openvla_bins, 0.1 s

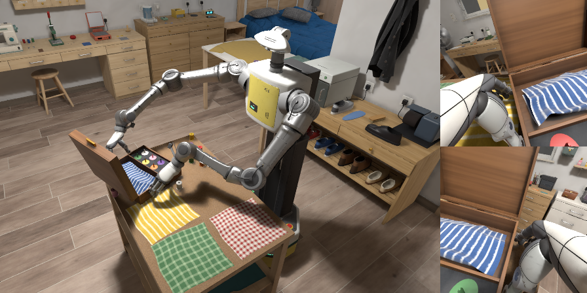R -542 68 1584, 25 90 34, -69 42 -59, 104, tips 9 -10 133, 23 113 135, 7 113 135, -12 113 132. L -296 190 1431, -33 63 70, 53 -49 69, 104, tips 9 10 133, 23 -113 134, 7 -112 135, -11 -113 131. Base. Camera 1054, 2 -81 -59

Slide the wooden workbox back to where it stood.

129 126 129 128 129 129 255 128 128 128 128 128 128 128 128 128 128 128 128 128 127 128 128 129 129 255 128 128 128 128 128 128 128 128 128 128 128 128 128 128 128
